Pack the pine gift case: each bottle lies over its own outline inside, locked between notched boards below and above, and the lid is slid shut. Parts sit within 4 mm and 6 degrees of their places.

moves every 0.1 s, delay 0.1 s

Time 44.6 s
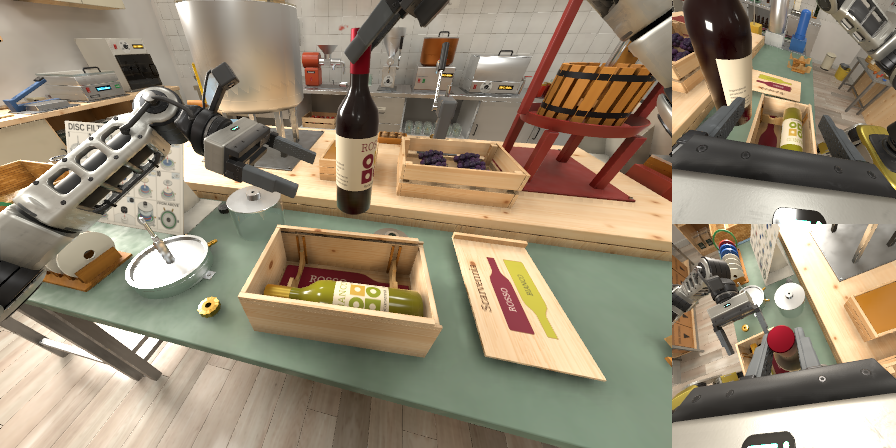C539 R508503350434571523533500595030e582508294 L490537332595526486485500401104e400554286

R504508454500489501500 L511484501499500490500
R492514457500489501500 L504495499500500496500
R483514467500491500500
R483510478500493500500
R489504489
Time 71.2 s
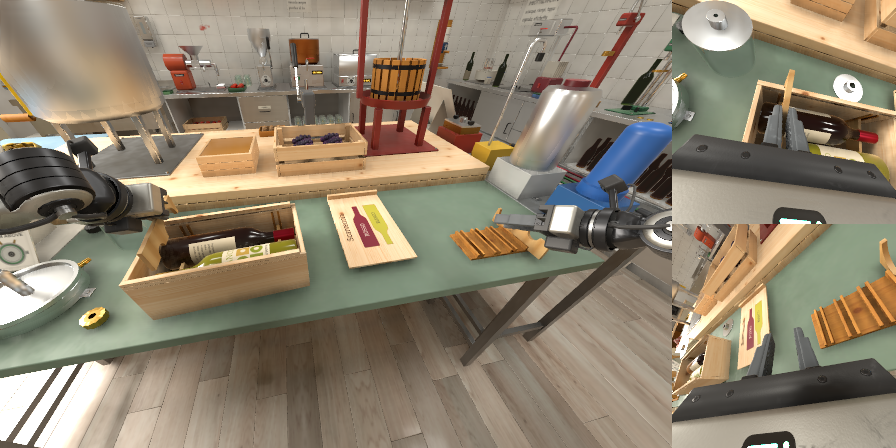C539 R593577347459552575588544518028e629534236 L409569341481571568596500527007e372534249

R561521515494499478500
R557519515494499479500
R551516514495499481500
R544514512496499484500
R536512511497499487500
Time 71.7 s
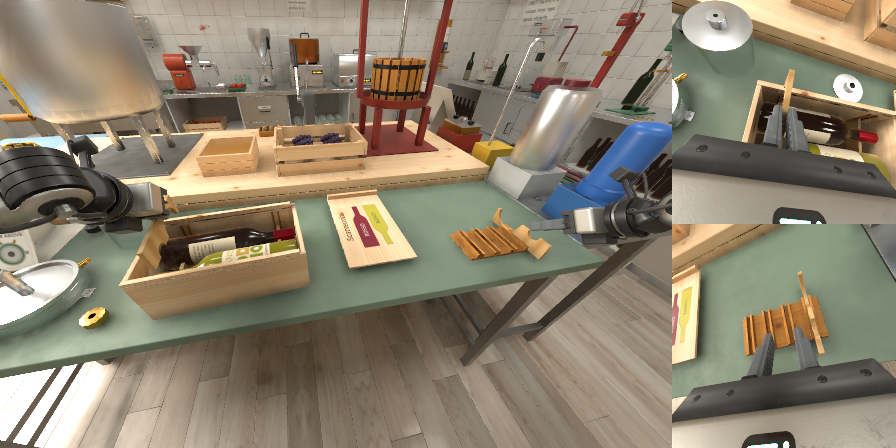C539 R623587355480571568598510518028e628539245 L409569341481571568596500527007e372534249

R524508508498499491500
R511503504499500496500
hold
hold
hold
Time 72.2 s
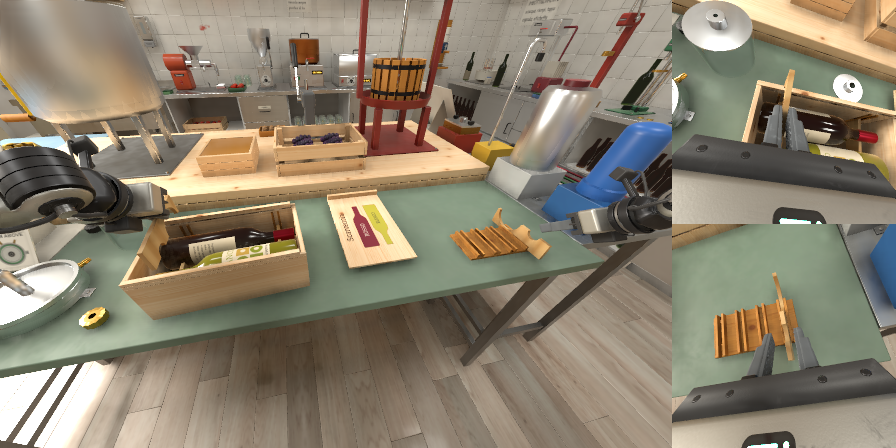C539 R632589358487574566598500519028e626541251 L409569341481571568596500526007e372534250

hold
L500507499
L500512499
L501511497
L501507496
L501506497499500499500
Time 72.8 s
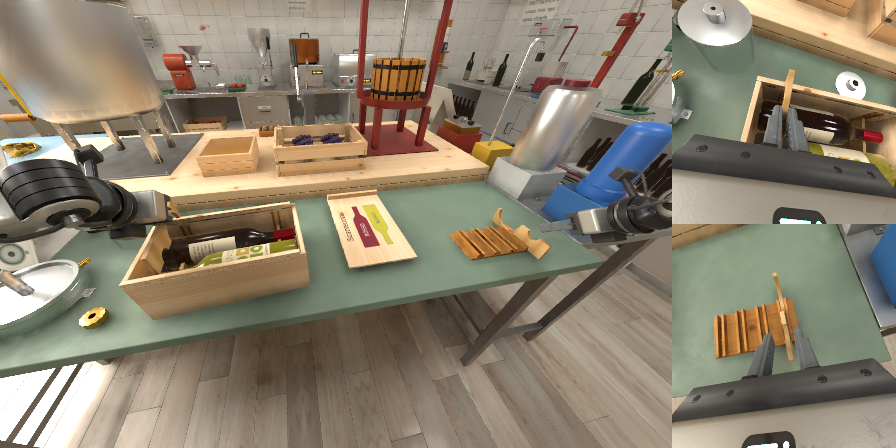C539 R632589358487574566598500519028e626541251 L409572340481571568596500527007e372534249

L500508499497500499500
L500511500495500499500
L500513500495500499500
L500514501496500499500
L500513501497500499500
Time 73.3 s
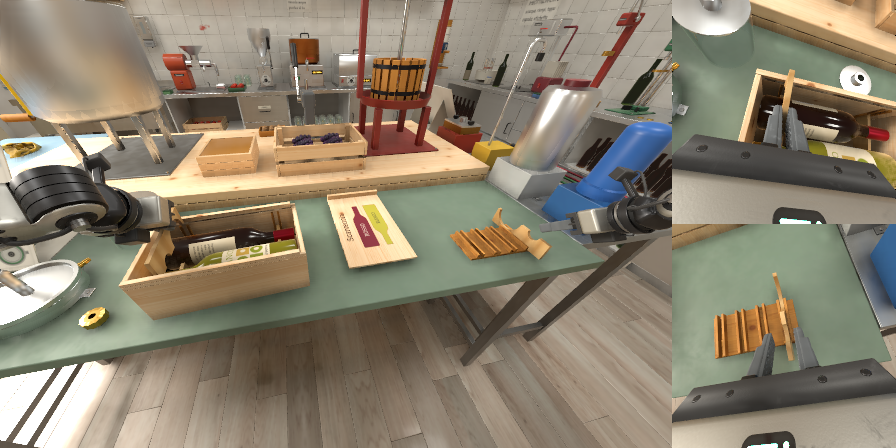C539 R632590358487574566598500519028e626541251 L409577341482574564596500527007e372535250

L500507501
L500502501499500500500
L500500500
hold
L500501500
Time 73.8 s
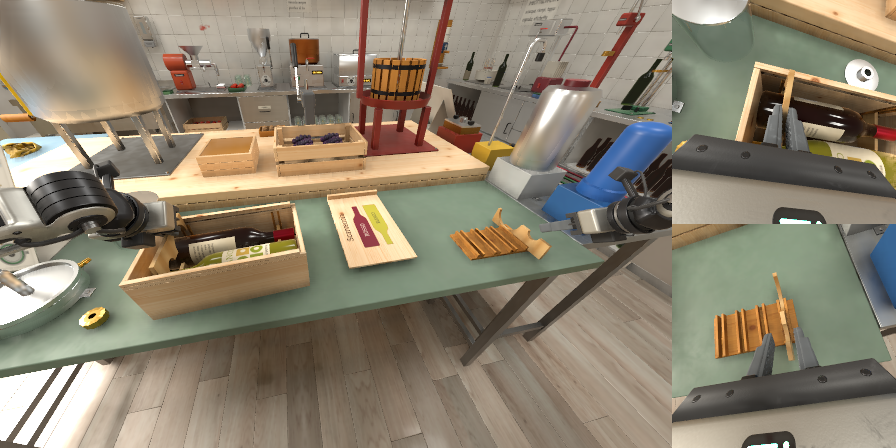C539 R632590358487574566598500519028e626541251 L409580341483577562596500527007e373536251

L499506500
L499512500
L500517500
L500519500
L500515500
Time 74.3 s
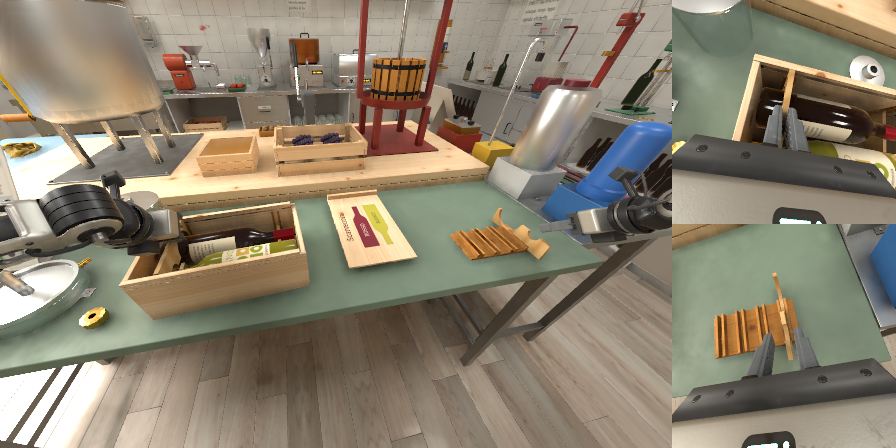C539 R632589358487574566598500519028e626541251 L409586341483577562596500527007e373537251

L500509500
L500505500
hold
hold
L500500500
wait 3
L500500500500500500517
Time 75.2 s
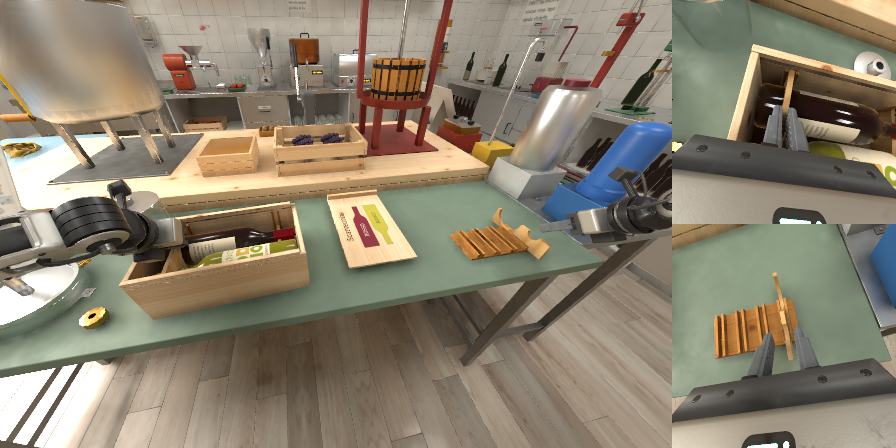C539 R632590358487574566598500519028e626541251 L409589341483576562596500527007e373538252

hold
hold
hold
R499504504 L500492500
R498515513 L500471500
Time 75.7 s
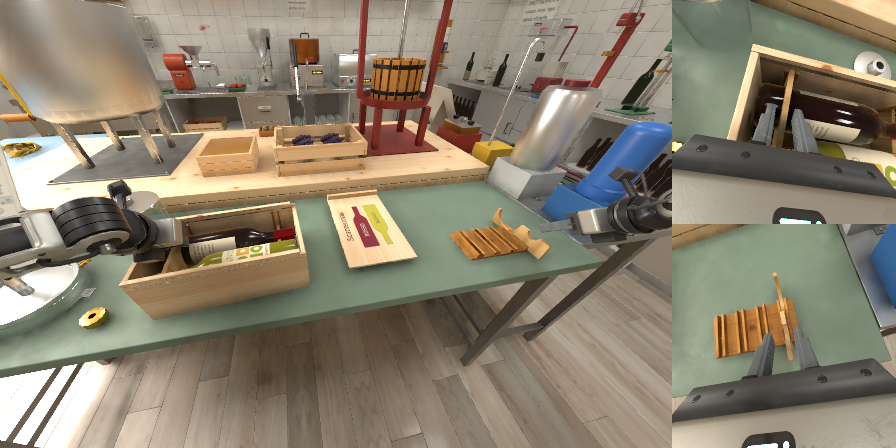C539 R632590358487574566598500519028e626541251 L409589341483577562596500527024e373538252

R496523519500499499500 L500461500
R496522519 L500475500
R497518516 L500492500
R498515513
R498512510
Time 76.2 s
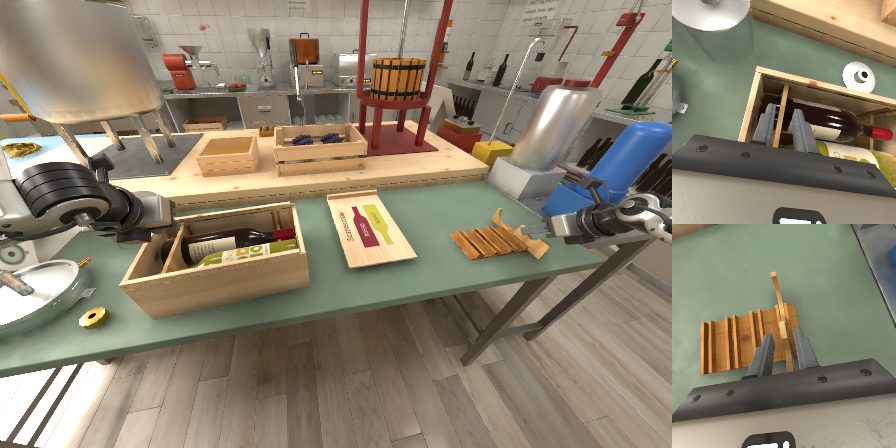C539 R630600367487574566598500520028e621547262 L409577341483576562596500527024e373536251

R499506505500500500500
hold
hold
R500500500500500500472
hold
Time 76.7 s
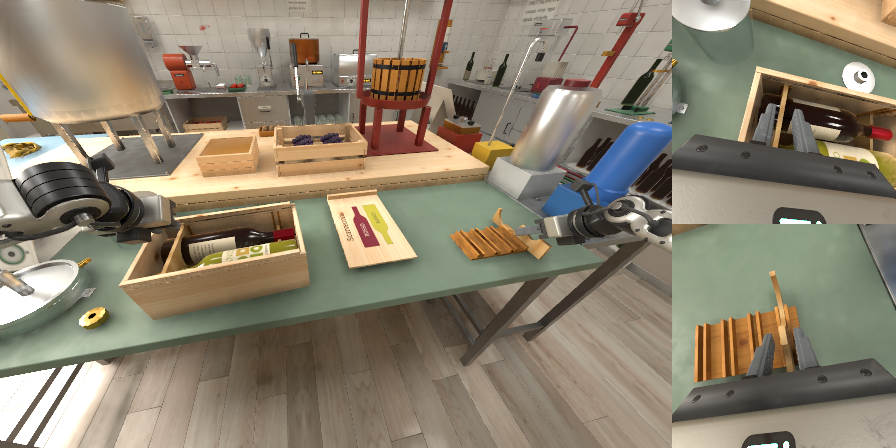C539 R630602368487574566598500520028e620548263 L409577341483576562596500527024e372536251

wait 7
L499500501
hold
hold
hold
R501487500 L524489499500506490508
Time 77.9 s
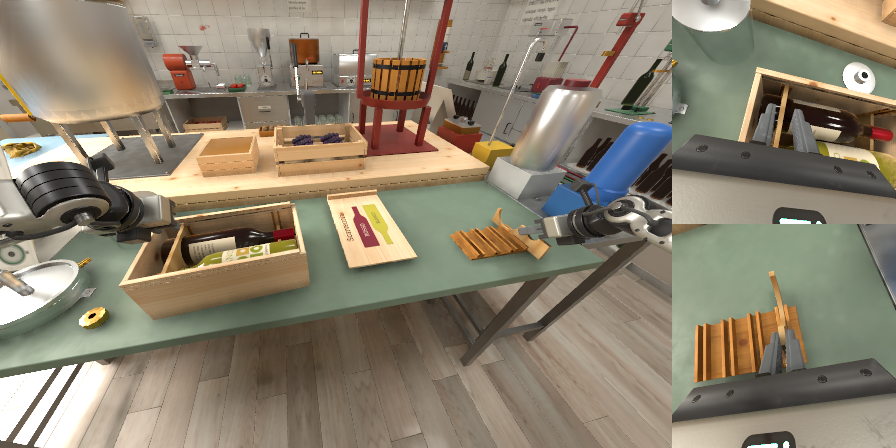C539 R630602368487574566598500520007e620548263 L409577341483576562596500527024e372536251

R498474501500499499500 L547477498500512480500
R486466503504494494500 L556470496499514477500
R470465506508488488500 L556469496498514477500
R457467504511484486500 L557469496497515478500
R449471499512483485500 L556469495496515478500e505495517
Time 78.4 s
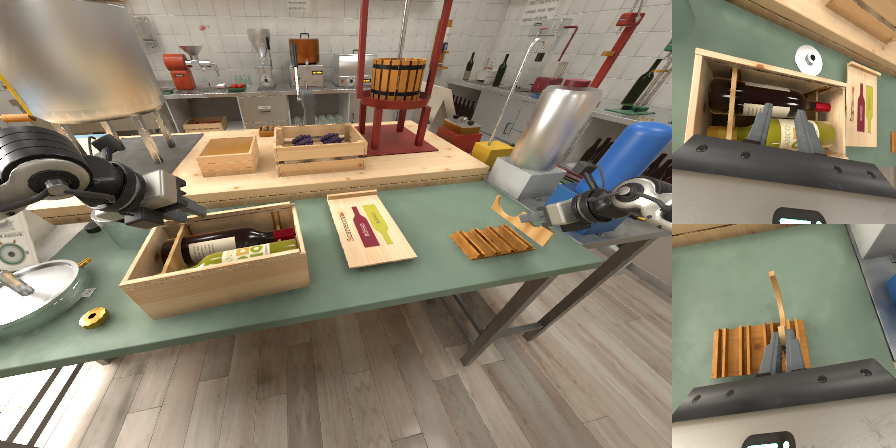C539 R624589370488571569595490528007e622544261 L430566340518577561595471509032e373534253

R445473495513483485500 L556469494494515478500
R444473494514482486500 L555469494493514478500
R444473492515481486500 L555469493492514479500
R444474491516481486500 L553470493492514480500
R444473489517480486500 L545473494492512483500
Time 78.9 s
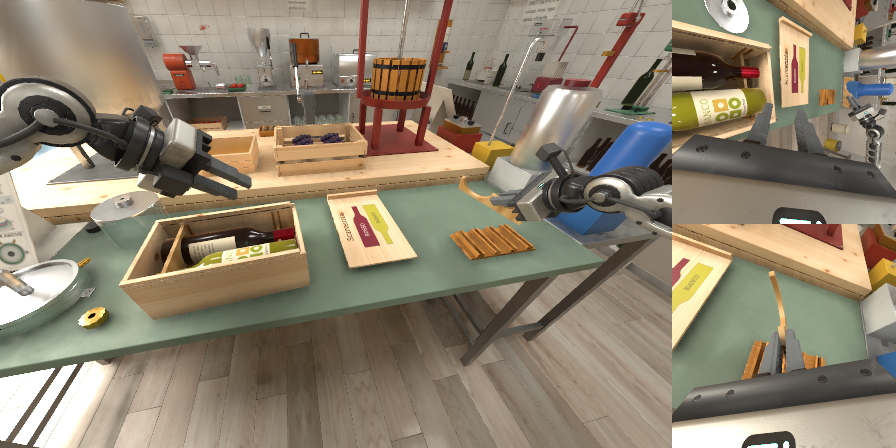C539 R592572367480555581572452550007e625540253 L463548337565565540574433490032e379534268

R443474489518479487500 L535479495493509486500
R443475488520478489500e500498500 L520488497496505492500
R444476487521478490500
R444477486522478491500
R444480486522478493500
